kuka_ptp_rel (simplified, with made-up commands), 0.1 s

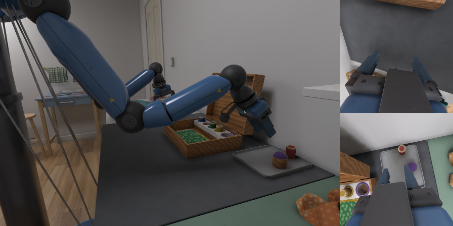R joints 24 26 90 9 -80 -13, 660 -440 113, 58 -10 -81, -17 -98 0, 43. L joints -10 22 102 0 -109 -91, 581 130 105, 24 -5 -97, -95 17 -24, 94. Torso joints 658. Base. Camera 107 -834 332, 44 87 -24, 89 -46 -4

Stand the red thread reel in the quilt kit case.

R: PTP_REL {A1 0.21, A2 1.50, A3 -3.30, A4 0.18, A5 1.75, A6 -0.48}
